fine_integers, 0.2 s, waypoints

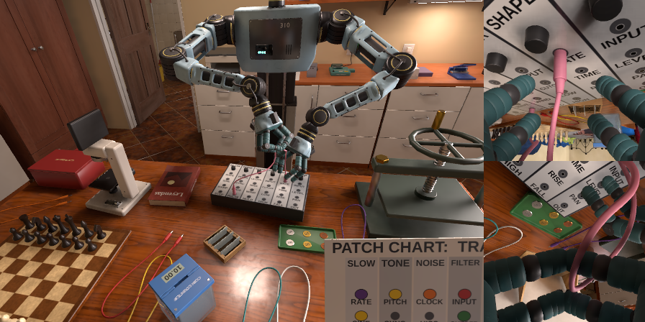R 516 43 966, 41 40 -82, -70 71 0, 0, tips 19 -3 109, 19 6 109, -19 4 110, -19 -5 109. L 468 61 858, 45 -45 -77, 71 71 0, 47, tips 18 32 131, 19 -31 131, -19 -29 131, -19 29 131. Base. Camera 1205 58 1402, -82 -16 -56, -16 99 -5
51583,4285,96605,-9733,23679,3052,0,1857,-308,10863,1857,603,10865,-1857,440,10968,-1857,-469,10947,46803,6079,85845,9452,22874,-3451,4737,1847,3246,13075,1857,-3111,13086,-1857,-2868,13099,-1857,2859,13065,0,0,0

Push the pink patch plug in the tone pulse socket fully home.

51470,4269,96642,-9733,23668,3045,0,1857,996,9662,1857,-1301,8968,-1857,-1463,8871,-1857,1485,8895,46289,6524,88993,9459,22847,-3433,4893,1847,3246,13175,1857,-3296,13059,-1857,-3194,13087,-1857,3178,13061,-9,4,-1
